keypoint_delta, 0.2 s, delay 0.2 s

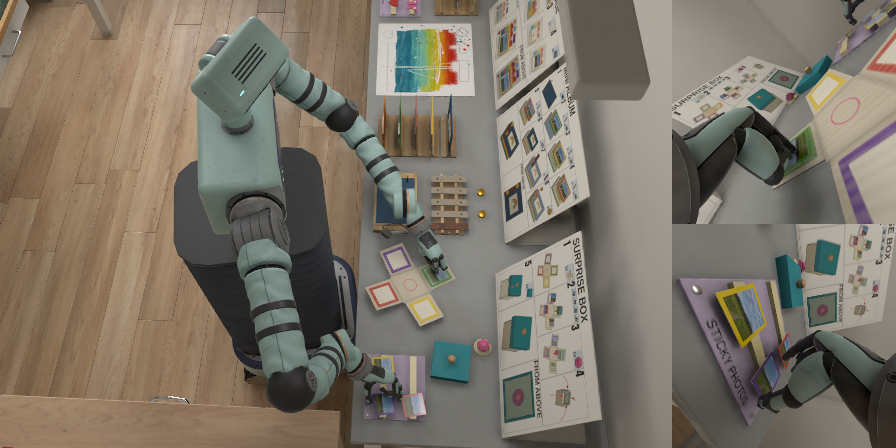R 23 1571 368, 4 85 -53, 100 0 7, 39, tips 13 4 105, 13 74 105, 5 37 62. L 173 1591 708, 24 91 -34, -53 41 74, 0, tips 18 -37 68, 15 -40 105, 5 -37 62. Base. Camera 1603, -5 88 47, 100 6 0

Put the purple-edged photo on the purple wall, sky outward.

R495512494500500499509500503t500500500i500500500m500500500 L501503499499501501499501501t500500500i500500501m500500500 B500500500
